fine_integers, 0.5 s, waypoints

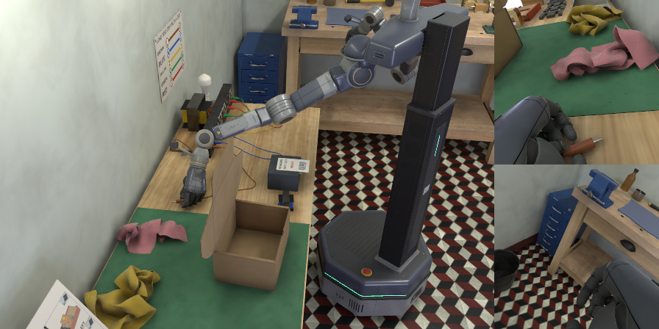R 451 -300 194, 13 17 -98, 78 -62 -1, 9, tips 18 30 107, 18 64 108, 6 43 74, -10 40 66, -22 40 59. L 340 829 -4, 25 35 -90, 81 -58 0, 9, tips 18 -30 106, 18 -64 107, 7 -44 74, -10 -40 66, -21 -39 60. Base. Camera -757 1614 1089, 58 -58 -57, -72 -70 -1
45052,-29967,19449,-27275,-13179,-2902,911,1754,2978,10675,1754,6442,10778,626,4335,7418,-987,4007,6586,-2185,3955,5897,34010,82933,-396,-25626,-13195,-5735,914,1766,-3005,10577,1774,-6445,10745,659,-4392,7399,-962,-3986,6600,-2135,-3927,5983,0,0,0

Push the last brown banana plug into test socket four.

45071,-29954,19440,-27267,-13173,-2903,931,1746,2973,10675,1727,6443,10754,622,4343,7388,-990,3999,6585,-2135,3973,5856,34022,82888,-507,-25638,-13208,-5731,108,1775,-3432,10607,1878,-5702,10819,657,-4399,7416,-966,-3987,6613,-2150,-3935,5954,19,10,-1
